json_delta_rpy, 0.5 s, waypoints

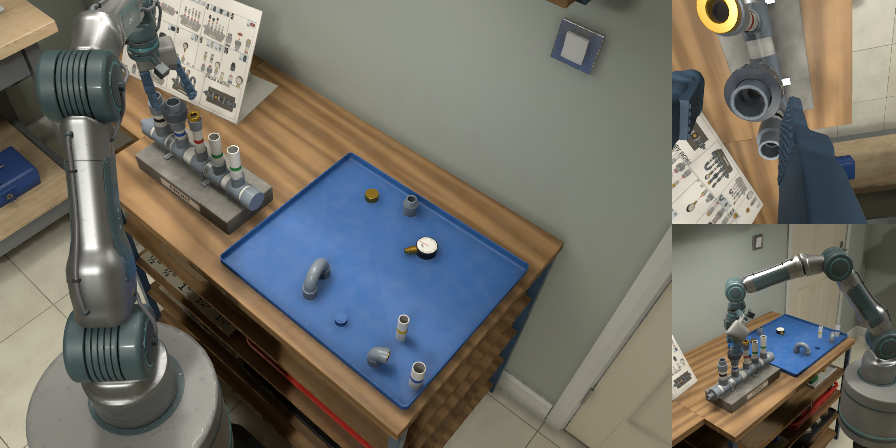R 474 419 240, 0 0 -100, -88 48 0, 65. Base. Camera -138 -607 1209, 48 40 -78, 65 -76 1

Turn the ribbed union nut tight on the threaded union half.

{"arm": {"position": {"x": 2.6, "y": -32.5, "z": 0.7}, "rotation": {"roll": 0.0, "pitch": 0.1, "yaw": 66.1}}}
